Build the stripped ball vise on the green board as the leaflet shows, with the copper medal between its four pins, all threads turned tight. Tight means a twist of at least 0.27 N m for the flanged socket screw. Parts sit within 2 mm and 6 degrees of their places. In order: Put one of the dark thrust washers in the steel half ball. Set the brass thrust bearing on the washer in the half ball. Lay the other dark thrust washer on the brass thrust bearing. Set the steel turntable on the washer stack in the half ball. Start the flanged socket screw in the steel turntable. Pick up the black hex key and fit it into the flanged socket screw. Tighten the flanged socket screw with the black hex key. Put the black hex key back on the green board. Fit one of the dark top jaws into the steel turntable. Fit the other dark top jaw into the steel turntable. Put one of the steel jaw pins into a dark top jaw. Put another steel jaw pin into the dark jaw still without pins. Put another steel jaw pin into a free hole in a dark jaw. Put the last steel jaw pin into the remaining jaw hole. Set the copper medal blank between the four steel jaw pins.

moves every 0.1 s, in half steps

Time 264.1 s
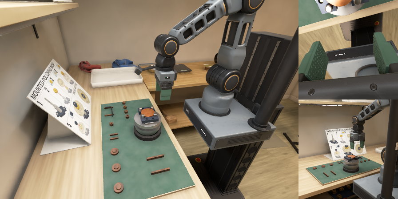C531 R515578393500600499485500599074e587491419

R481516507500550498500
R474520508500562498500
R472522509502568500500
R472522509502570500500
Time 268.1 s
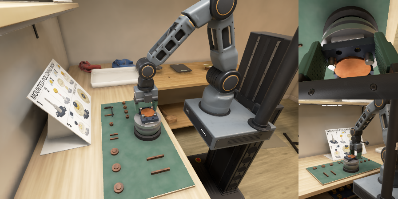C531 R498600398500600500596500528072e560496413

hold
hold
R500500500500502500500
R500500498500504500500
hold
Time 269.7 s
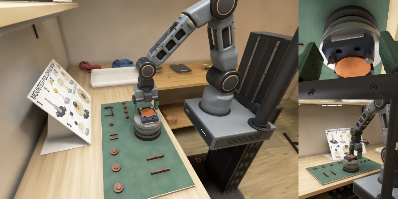C531 R498599398500600500596500527086e560496413

R498468500
R500462498
R501450494
R503442484
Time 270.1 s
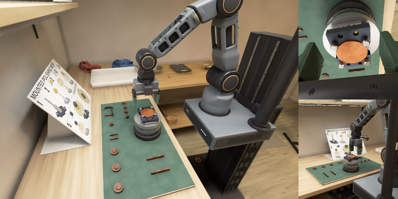C531 R498592398500600500596500527086e565494414

R509442459
R515448434
R521456426
R518466430
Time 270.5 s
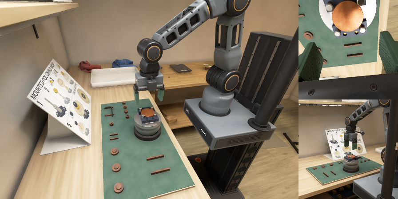C531 R502579384500600501596500527086e571493413

R513478449
R508488467
R504494487
hold
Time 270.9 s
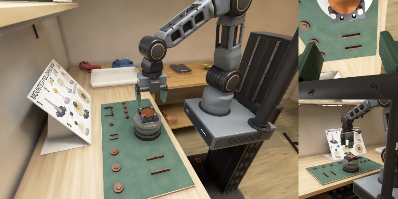C531 R503577378500600500596500527086e572493412

hold
hold
hold
hold
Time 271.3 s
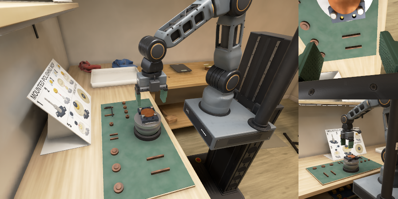C531 R503577378500600500596500527086e572493412

hold
hold
hold
hold
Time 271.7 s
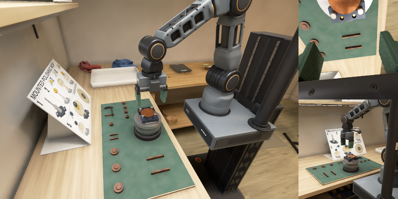C531 R503577378500600500596500527086e572493412

done
